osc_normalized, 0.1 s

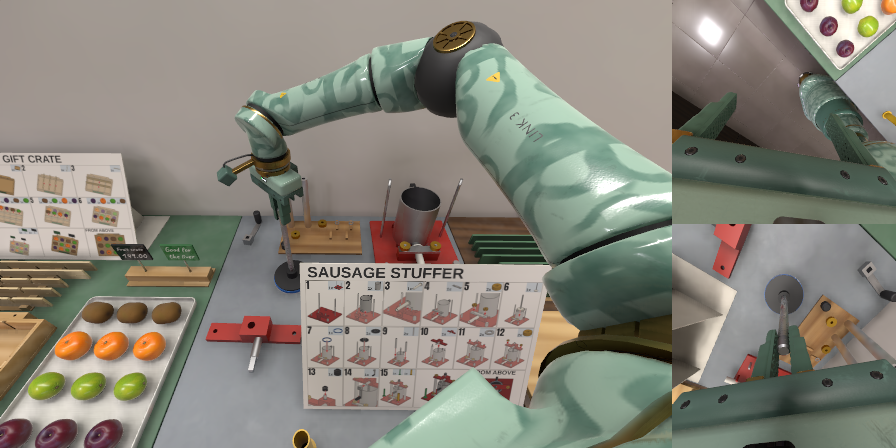R 553 -155 232, 0 0 -100, 97 26 0, 14. L 301 443 342, 1 0 -100, 0 -100 0, 110. Base. Camera 117 -41 625, 63 -36 -69, -49 -87 0

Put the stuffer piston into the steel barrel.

[0.000, 0.001, 0.022, 0.000, 0.000, 0.000, 1.00, 0.000, 0.000, 0.000, 0.000, 0.000, 0.000, -1.00, 0.000, 0.000, 0.000]
